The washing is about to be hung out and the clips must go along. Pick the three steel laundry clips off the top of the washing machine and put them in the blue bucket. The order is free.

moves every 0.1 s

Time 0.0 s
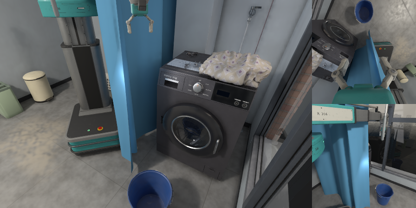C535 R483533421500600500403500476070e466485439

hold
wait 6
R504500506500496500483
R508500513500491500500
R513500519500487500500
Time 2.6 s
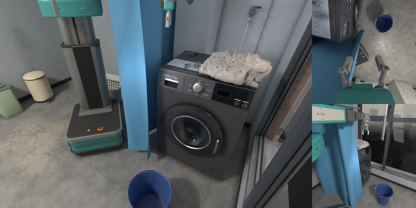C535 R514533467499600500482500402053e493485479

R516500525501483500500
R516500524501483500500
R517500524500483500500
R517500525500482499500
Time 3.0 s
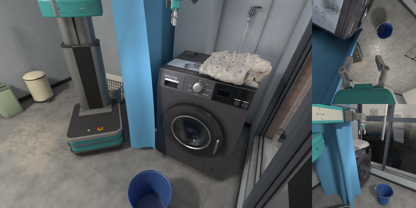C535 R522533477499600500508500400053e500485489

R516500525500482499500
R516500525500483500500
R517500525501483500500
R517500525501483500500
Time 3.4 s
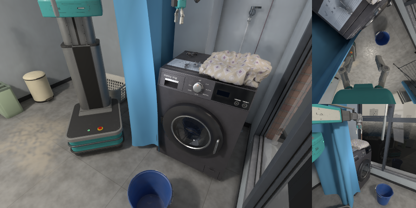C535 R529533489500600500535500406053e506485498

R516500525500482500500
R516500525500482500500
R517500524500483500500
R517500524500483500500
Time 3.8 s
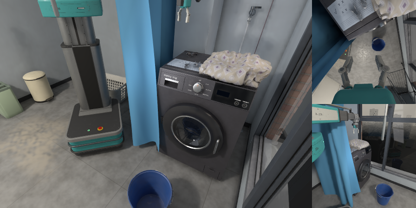C535 R536533499500600500559500419053e513485507

R516500525500482500500
R516500525500482500500
R516500524500483500500
R514500521501486500500
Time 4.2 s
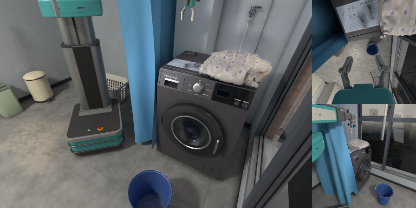C535 R543533509500600499576500435053e520485517

R511500516501489500500
R507500510500493500500
R504500506500496500500
hold
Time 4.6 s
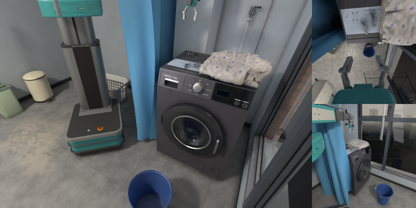C535 R547533515500600500585500448053e523485521

hold
hold
hold
hold
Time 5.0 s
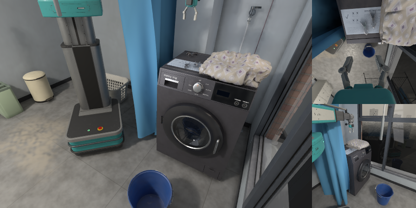C535 R547533515500600500585500448053e523485521

R500502500
R500506500e500506500
R500512500e500512500
R500516500e500517500
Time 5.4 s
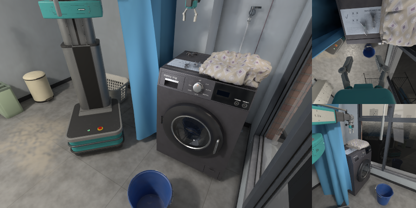C535 R547535515500600500585500448053e523487521

R500521500e500519500
R500525500e500521500
R500529500e500522500
R500529500e500522500
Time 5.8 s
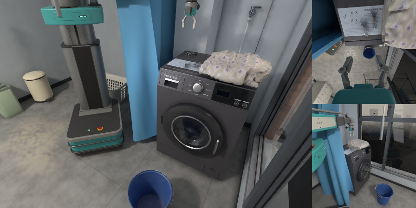C535 R547546515500600500585500448053e523497521

R500527500e500521500
R500528500e500521500
R500528500e500521500
R500528500e500521500
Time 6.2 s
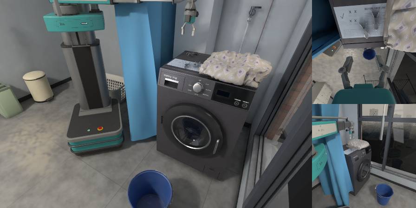C535 R547556515500600500585500448053e523507521

R500527500e500522500
R500529500e500522500
R500529500e500522500
R500528500e500522500
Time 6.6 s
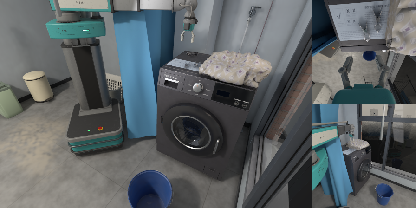C535 R547566515500600500585500448053e523517521

R500528501e500522500
R500528501e500522500
R500528500e500521500
R500528500e500522500
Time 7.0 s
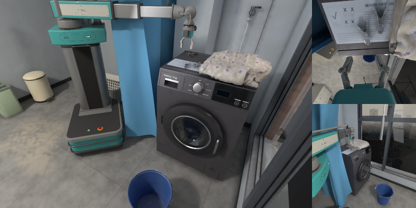C535 R547576516500600500585500448053e523527521

R500528500e500522500
R500527500e500521500
R500527500e500522500
R500525500e500521500
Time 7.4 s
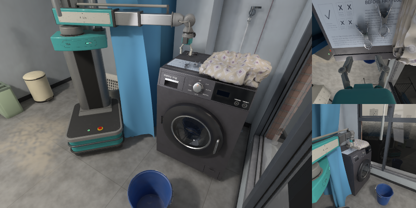C535 R547584516500600500585500448053e523537521

R500521500e500521500
R500515500e500515500
R500508500e500508500
hold
